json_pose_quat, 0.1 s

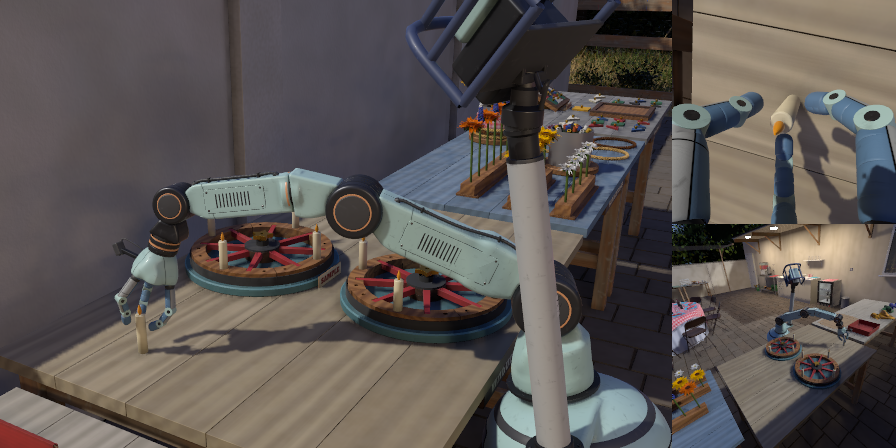R 691 259 78, 26 22 -94, -30 -90 -30, 42, tips 0 -29 146, 25 15 147, -25 15 146. Base. Camera -269 1227 753, 44 -83 -34, -88 -48 1
{"arm": {"position": [0.691, 0.259, 0.078], "rotation": [0.134, -0.970, 0.172, -0.111], "gripper": 0.042, "thumb": [0.000, -0.029, 0.146], "index": [0.025, 0.015, 0.147], "middle": [-0.025, 0.015, 0.146]}, "base": [0.000, 0.000, 0.000]}

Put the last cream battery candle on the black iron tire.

{"arm": {"position": [0.691, 0.259, 0.077], "rotation": [0.135, -0.969, 0.172, -0.112], "gripper": 0.034, "thumb": [0.000, -0.025, 0.145], "index": [0.020, 0.012, 0.145], "middle": [-0.021, 0.012, 0.145]}}
